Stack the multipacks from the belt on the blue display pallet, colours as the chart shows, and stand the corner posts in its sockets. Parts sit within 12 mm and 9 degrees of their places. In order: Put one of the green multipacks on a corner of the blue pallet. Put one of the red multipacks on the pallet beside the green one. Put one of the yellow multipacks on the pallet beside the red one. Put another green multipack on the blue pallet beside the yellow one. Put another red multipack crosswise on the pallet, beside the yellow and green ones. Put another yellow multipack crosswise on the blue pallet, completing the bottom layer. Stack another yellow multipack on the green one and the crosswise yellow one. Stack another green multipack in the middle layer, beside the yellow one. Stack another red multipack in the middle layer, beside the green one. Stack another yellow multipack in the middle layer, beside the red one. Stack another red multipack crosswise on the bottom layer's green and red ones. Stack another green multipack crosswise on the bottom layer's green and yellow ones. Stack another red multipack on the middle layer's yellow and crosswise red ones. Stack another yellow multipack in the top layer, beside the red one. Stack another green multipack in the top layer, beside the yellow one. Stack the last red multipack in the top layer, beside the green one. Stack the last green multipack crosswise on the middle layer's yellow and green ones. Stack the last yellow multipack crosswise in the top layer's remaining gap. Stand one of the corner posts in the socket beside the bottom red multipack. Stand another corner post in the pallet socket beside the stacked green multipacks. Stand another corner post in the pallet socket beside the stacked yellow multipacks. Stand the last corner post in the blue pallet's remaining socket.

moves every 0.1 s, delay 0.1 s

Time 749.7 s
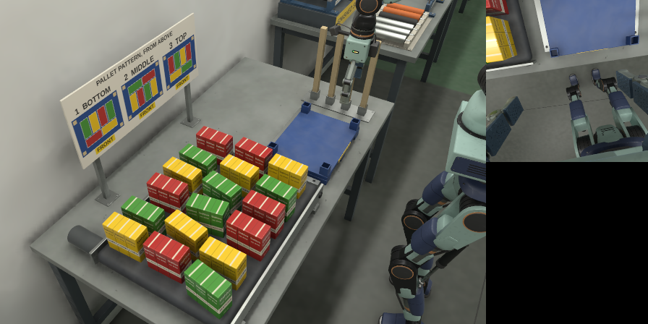C543 R584692530500600500540500591138e662585515

hold
B500501500
B502503500
B503506500
B505510500
B507513500
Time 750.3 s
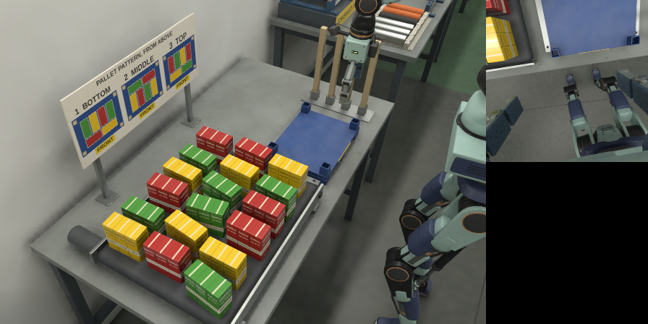C543 R583692529500600500540500591138e661585514

B508516500
B509519500
B511522501
B512524501
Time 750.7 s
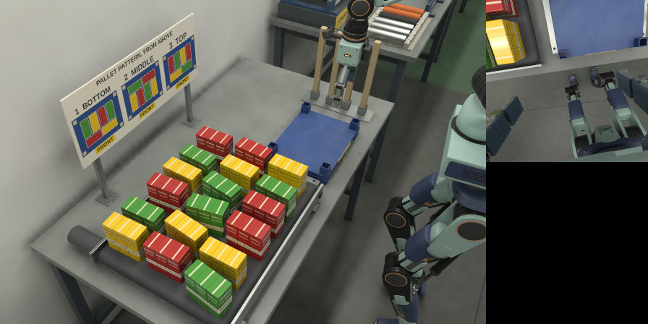C543 R577692524500600500540500591138e655585509

B513527500
B514529500
B516532501
B517533501
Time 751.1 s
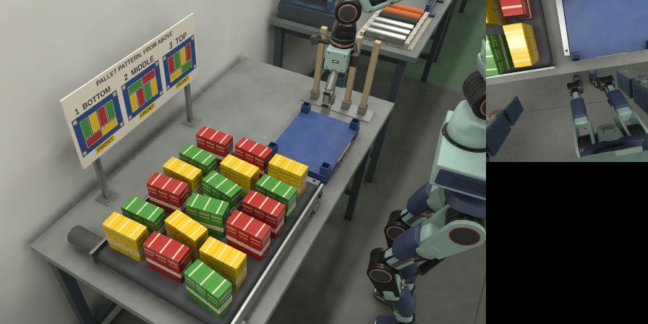C543 R567692516500600500540500592138e645585501

B518535500
B518536500
B518537500
B519538501
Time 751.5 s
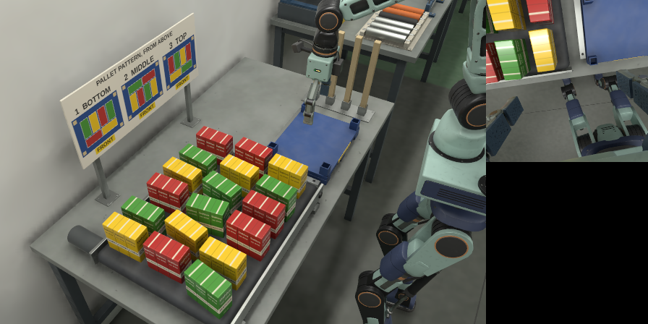C543 R554692505500600500540500592138e632585490

B520539501
B520539501
B519539500
B519538500
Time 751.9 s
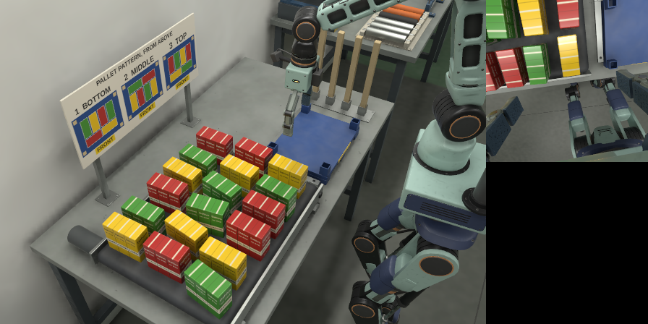C543 R539692493500600500540500592138e617585478

B519539500
B519538501
B518536501
B517535501
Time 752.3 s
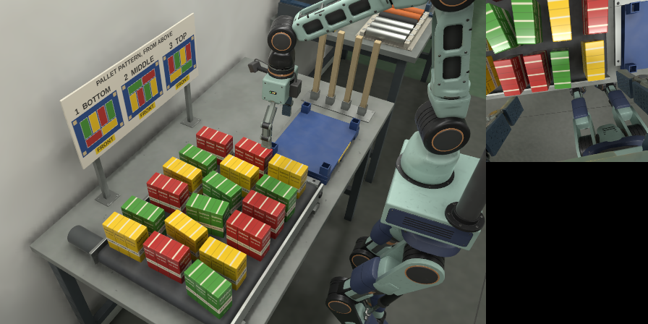C543 R525692481500600500540500592138e603585466

B517534500
B516533500
B515530500
B514528501
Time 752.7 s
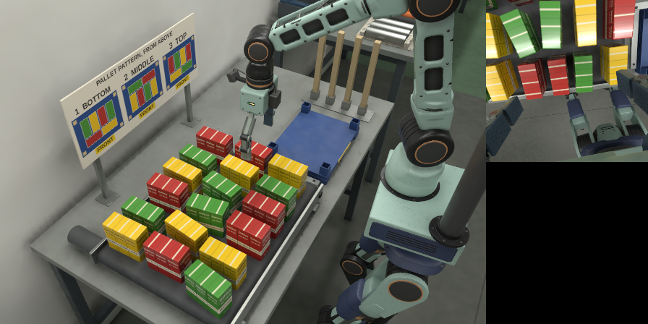C543 R512692470500600500540500592138e590585455

B513525501
B512523500
B510520500
B508518500
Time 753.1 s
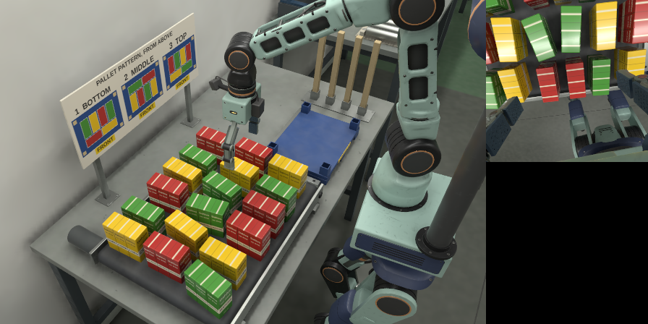C543 R502692462500600500540500592138e580585447

B507515500
B506511500
B504508500
B502505500
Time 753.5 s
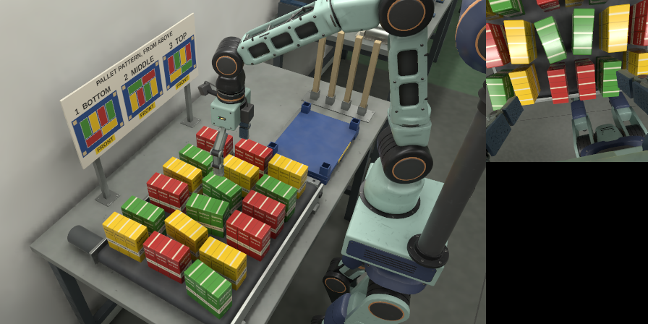C543 R496692457500600500540500592138e575585443

hold
hold
hold
hold
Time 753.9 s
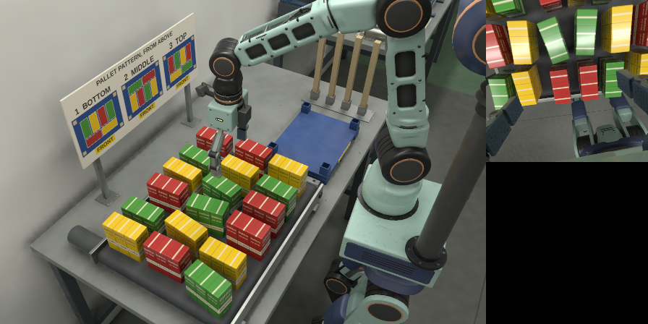C543 R496692456500600500540500592138e574585442

R499500500
R496501501
R492506502500499500500
R487522503500498500500
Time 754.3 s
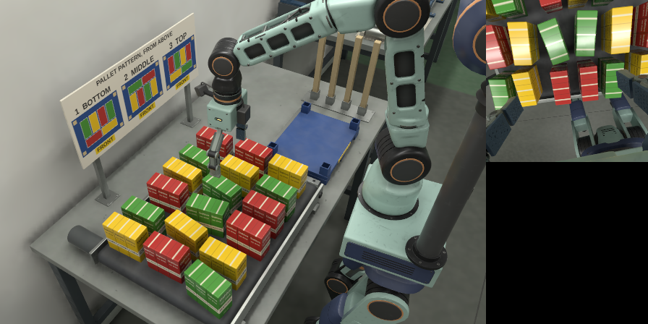C543 R494693457500600500539500592138e573586442

R483538504500498500500
R480547504500498500500
R481548504500498501500
R482549504500498501500
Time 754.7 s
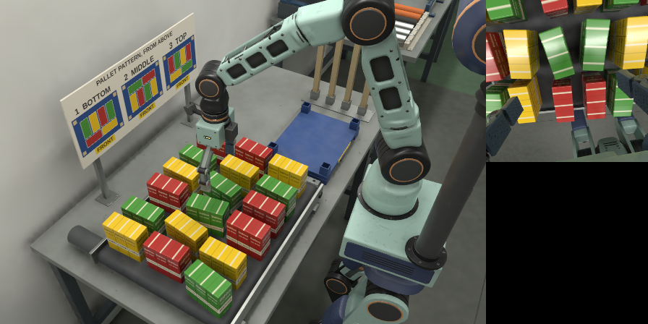C543 R487709458501600500536500593138e560590443

R484547504500498501460
R488537503500498501460
R493524502500499501460
R497511501500499501460
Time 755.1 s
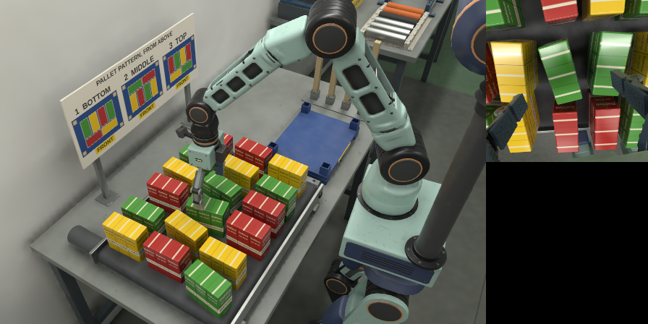C543 R481727459501600500534500594120e545598445

R500503500500500501460
R501500500500500501467
hold
hold
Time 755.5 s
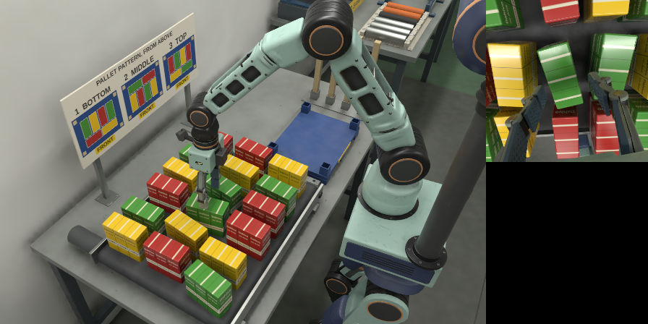C543 R481729459500600499533500594067e543599446

R497505498
R494513496501500500500
R494521496
R497524498
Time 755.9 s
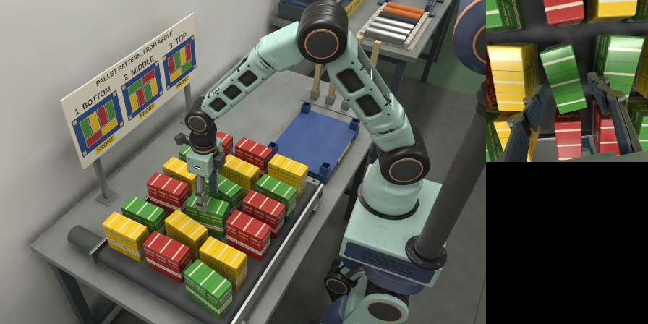C543 R479733458500600500533500594066e541601445

R500520500
R501512500500500500472
R500504500
hold
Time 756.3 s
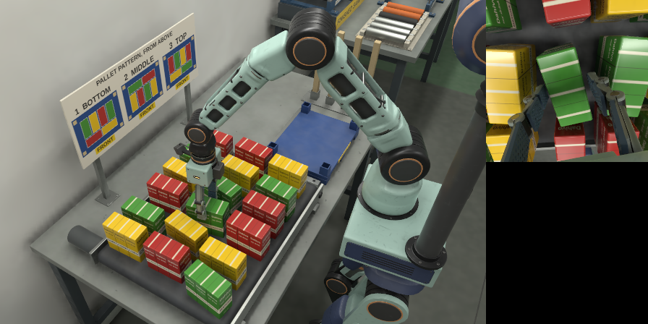C543 R479740458501600500533500594061e536605446

hold
hold
R500492500
R500481500
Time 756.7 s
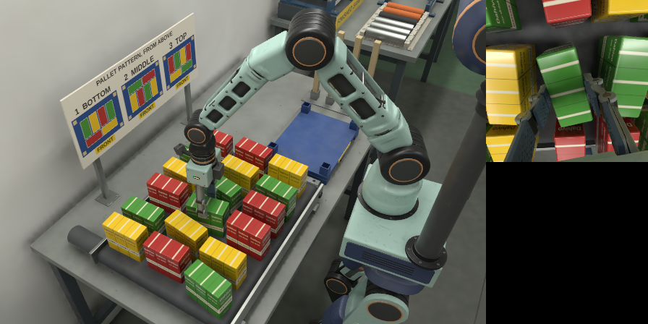C543 R479740458501600500533500594051e536605446

R500462500
R500443500
R500436504
R501438511500501501500
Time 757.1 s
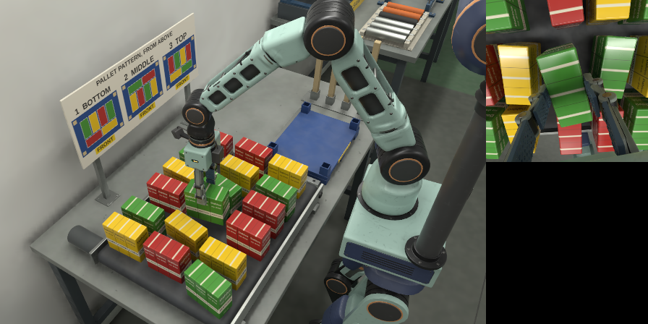C543 R479722458501600500533499594051e544599444

R505449527
R509463544500502500500
R513477556
R515486561500502500500
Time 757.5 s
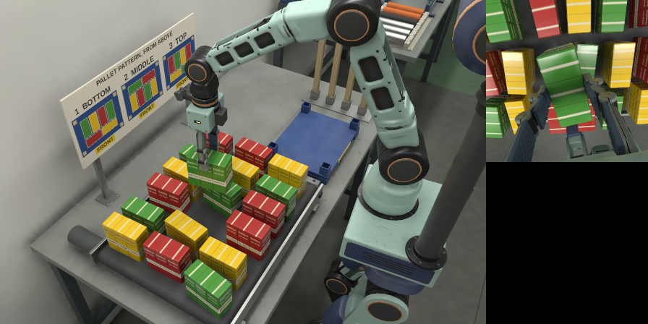C543 R481703472500600500535500594051e555593447

R518493561500502500500
R521499561501502500500
R524502560501502500500
R526504558501502500500
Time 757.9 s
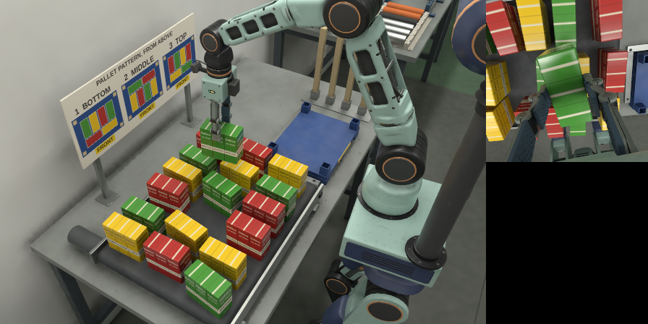C543 R489702499500600500538500593051e556593455

R528506556501502500500
R530507555501502500500
R532509554500502500500
R533509553500502500500
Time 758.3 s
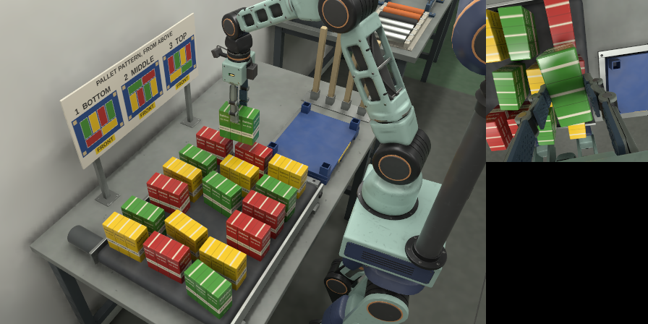C543 R501705524500600500540500591051e556596465

R536510551501502500500
R538511549501502500500
R540511547501502500500e502512525
R541512547501502500500
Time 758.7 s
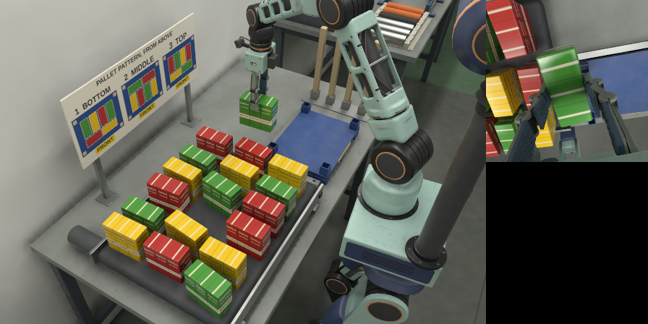C543 R517711546500600499543501590051e557601478

R543512545501502499500
R545513542501502499500
R546513540501502500500
R547514538501502500500
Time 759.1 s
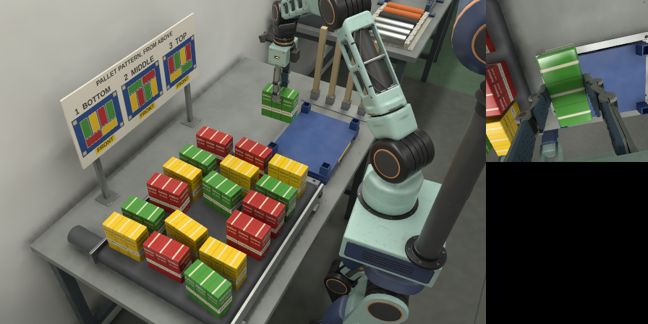C543 R536718566500600499546500589051e559607490

R548514537501502500500
R551515536501502500500
R552517534501502500500
R551518530500502499500
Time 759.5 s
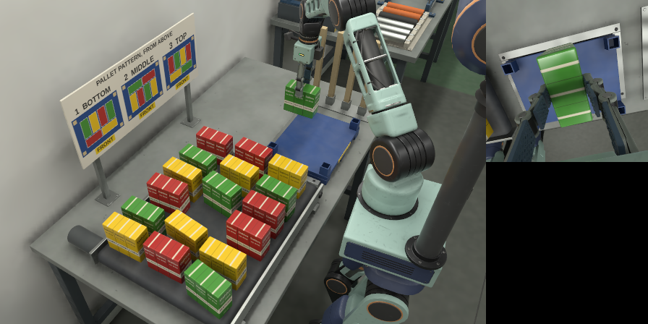C543 R557725582500600500548501588051e567615503

R542518523
R528516514501501500500
R514510506
R505503502
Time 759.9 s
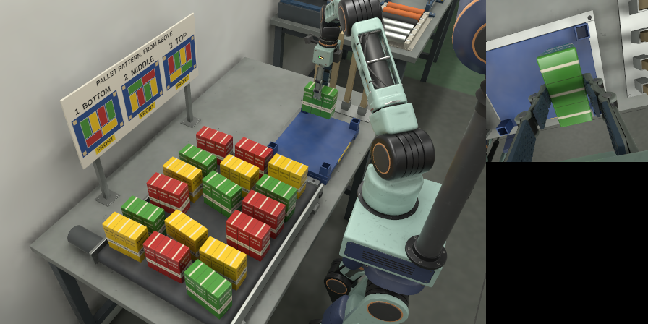C543 R573733591500600500550501587051e575624513

hold
R500497500
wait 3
R500497499
hold
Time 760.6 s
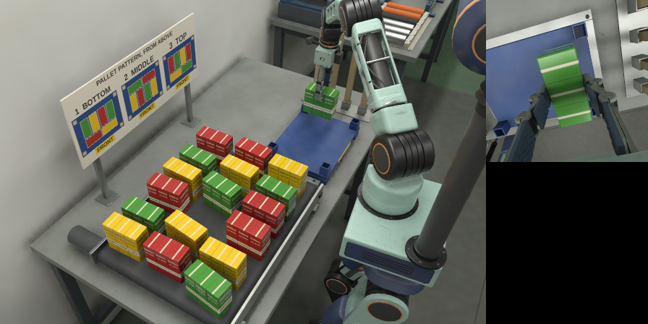C543 R574734592500600500550500587051e576625513

hold
hold
R497502499500501499500
R495508499
R495519499
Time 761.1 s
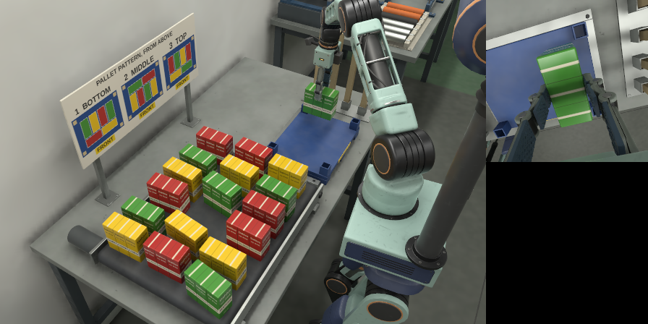C543 R573735591501600500551500586051e575625513

R498527499499500500500
R500524499
R500515500
R500507500
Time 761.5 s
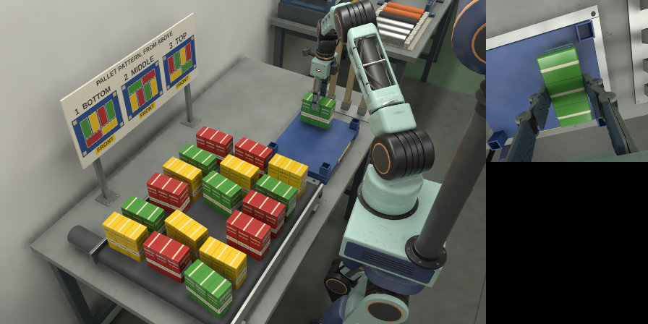C543 R572746591501600499551501586051e574630516

R500504500500500500510
R500501500
hold
hold
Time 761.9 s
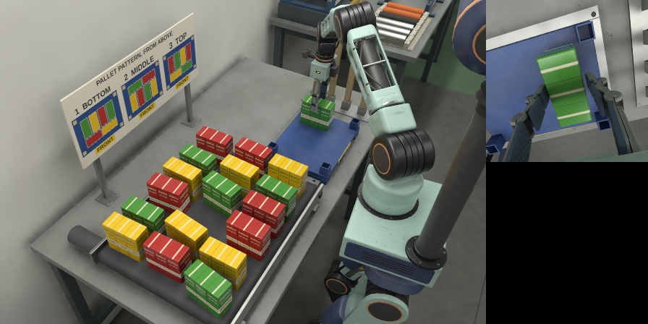C543 R572747592501600499551500586061e574632517

R500499499
R500489499
R499477499500501500500
R492465499501507500500
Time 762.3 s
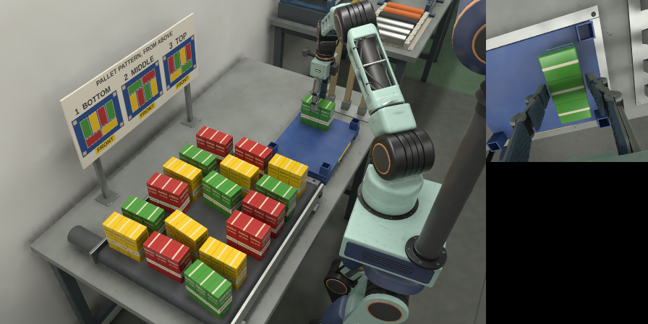C543 R572744591501600499551500586062e574631516

R482459499500513500540
R465464496500518500540
R452476493500521500540
R443484489500522500540
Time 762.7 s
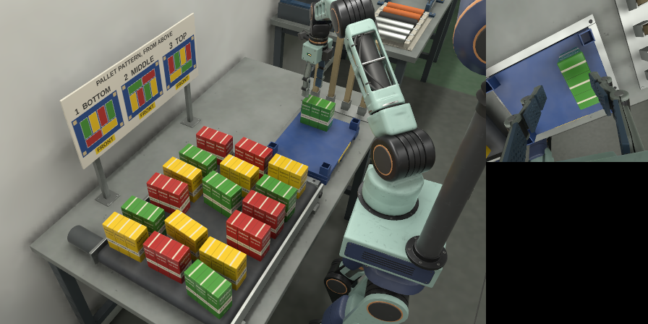C543 R561729590500600500568500573078e570624511

R442491485499522500540
R443495482499522500527e467503485
R444499479500521500500
R445500476500521500500
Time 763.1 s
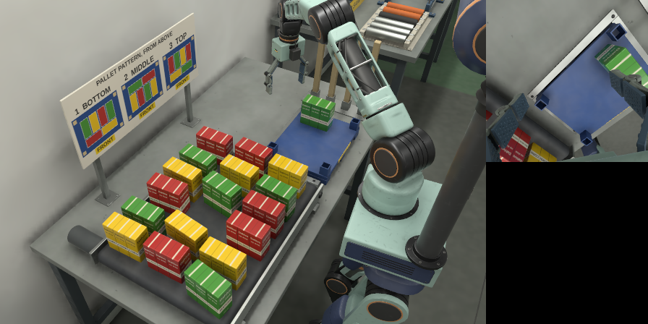C543 R536725583501600499589500546125e556624505

R447501473500522501500
R447503469500522501500
R450504467500522500500
R451504464500522500500
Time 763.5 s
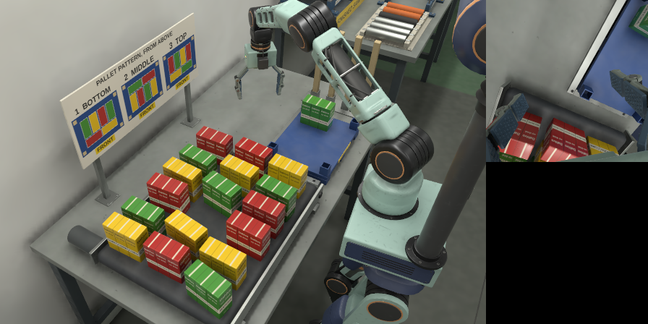C543 R513726570501600499599500515125e544624496

R454504462500521500500
R457505459500521501500
R460506457500522501500
R462507454500522500500
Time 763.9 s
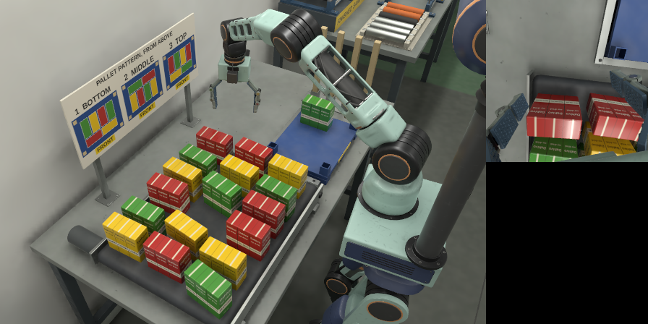C543 R494728552500600500598500481125e534624484

R466508456500520500500
R474508463500516500500e485502473
R484507475500511500500
R493505488500506500500
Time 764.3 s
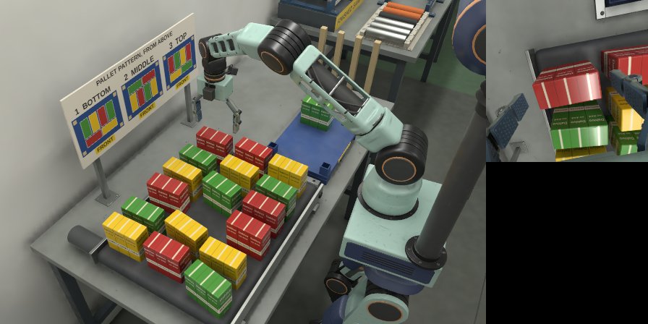C543 R481731535501600500590500456125e526623471

hold
hold
hold
R498509499
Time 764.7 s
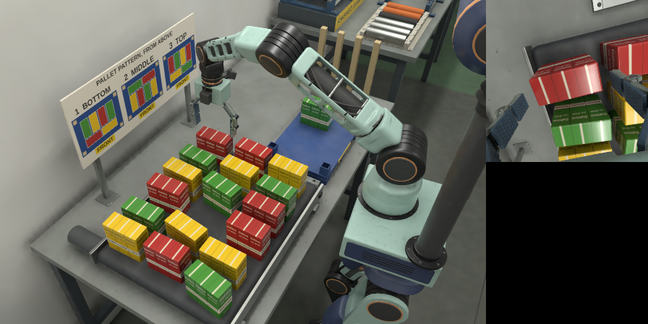C543 R480732533501600500588500452125e525624469

R497518498499500500500
R498523499
R499521500
R499514500
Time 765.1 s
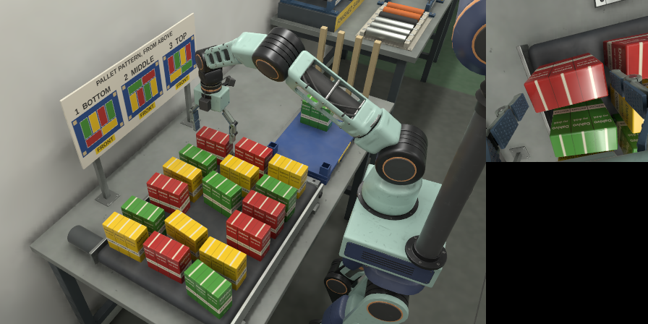C543 R479740533501600499588499452125e523627470

R500507500500500501475
R500502500
hold
hold
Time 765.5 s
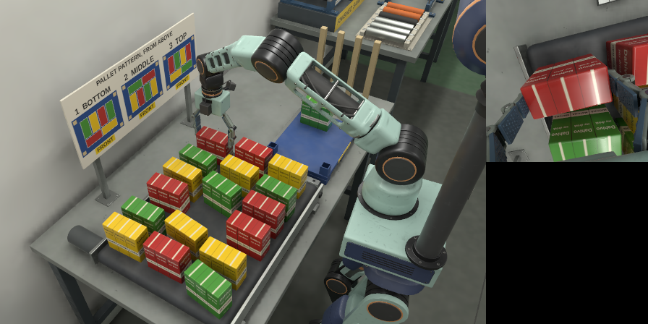C543 R479743533500600499588499452114e523629471

R499499500
R500491500
R501481503
R507474515
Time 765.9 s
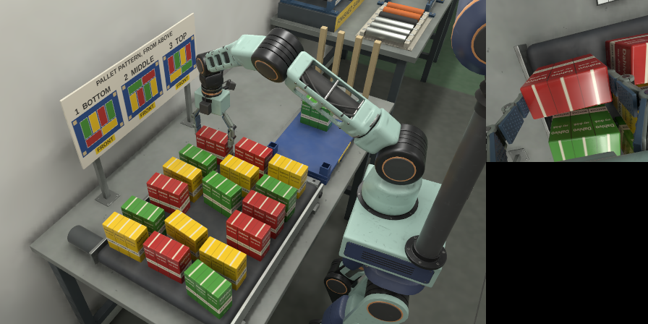C543 R479741533500600499588499452113e523628471

R515473528
R524481540500501500500
R532489547
R537497545
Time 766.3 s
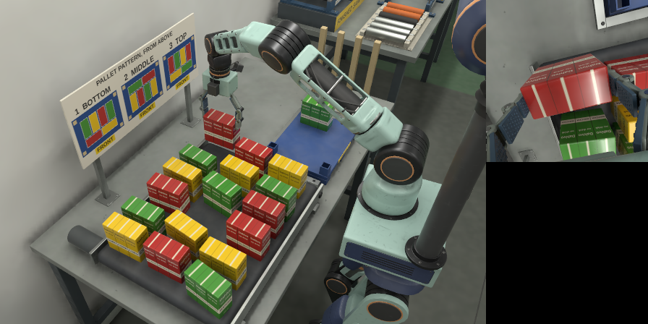C543 R487732546500600499588499452113e527626477

R541500542
R545502538501501500500
R548503535
R550504529e515502519
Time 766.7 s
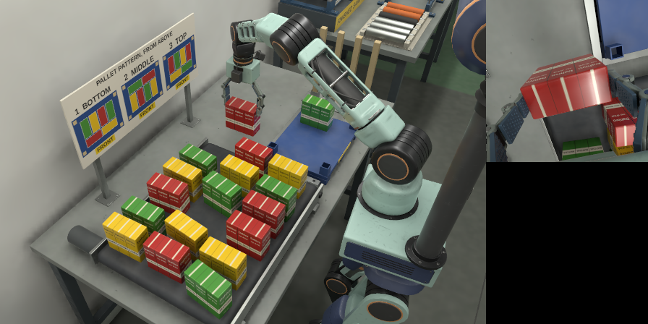C543 R505733565500600499587500451113e534628489

R552505525
R555506519501501499500
R556506515
R557507509500501500500
